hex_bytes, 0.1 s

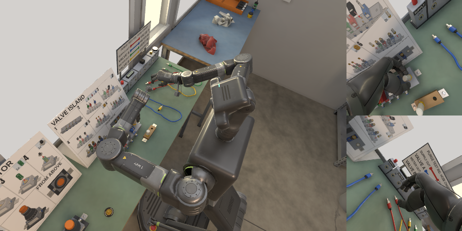R 63 957 949, -32 88 36, -90 -39 16, 29, tips 14 25 124, 24 68 126, 6 68 125, -10 40 66, -21 39 59. L -42 995 689, 31 94 -15, 84 -34 -41, 21, tips 16 -29 124, 24 -65 125, 6 -65 126, -10 -41 64, -22 -40 58. Base. Camera 1065, 14 79 59, 99 -17 0

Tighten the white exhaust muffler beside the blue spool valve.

800800800800800800B3A8008008008008008008008008008008008008008008008058018027FC7E7853FC580080080080080080080080D800800800800800800800800800800
